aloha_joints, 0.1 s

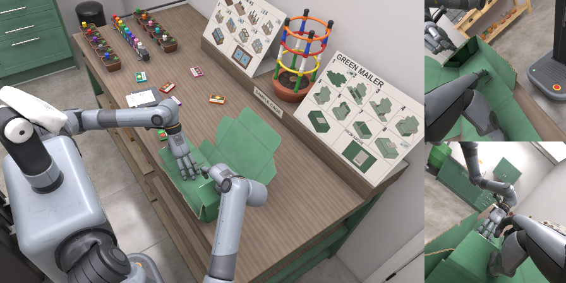R joints 28 38 -26 114 92 -71 -44, 477 -7 890, -3 37 -93, -6 93 37, 17, tips 18 25 106, 26 73 109, 6 44 75, -13 40 67. L joints 11 52 -19 122 77 -84 -47, 443 204 799, 1 13 -99, -1 99 13, 96, tips 16 25 116, 34 -144 95, 6 -160 91, -22 -146 94. Torso joints 590. Base. Camera 144 -531 1819, 35 56 -75, 86 -51 2
[0.194, 0.912, -0.336, 2.127, 1.342, -1.464, -0.823, 1.00, 0.016, 0.025, 0.116, 0.034, -0.144, 0.095, 0.006, -0.160, 0.091, -0.022, -0.146, 0.094, 0.490, 0.658, -0.459, 1.991, 1.610, -1.243, -0.762, 0.17, 0.018, 0.025, 0.106, 0.026, 0.073, 0.109, 0.006, 0.044, 0.075, -0.013, 0.040, 0.067, 0.590, 0.000, 0.000, 0.000]

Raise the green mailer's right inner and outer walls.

[0.200, 0.907, -0.361, 2.108, 1.327, -1.466, -0.825, 1.00, 0.017, 0.014, 0.121, 0.033, -0.141, 0.099, 0.006, -0.159, 0.093, -0.022, -0.144, 0.097, 0.501, 0.684, -0.447, 1.995, 1.623, -1.262, -0.747, 0.24, 0.018, 0.018, 0.108, 0.026, 0.073, 0.108, 0.006, 0.044, 0.074, -0.013, 0.040, 0.067, 0.588, 0.000, 0.000, 0.000]
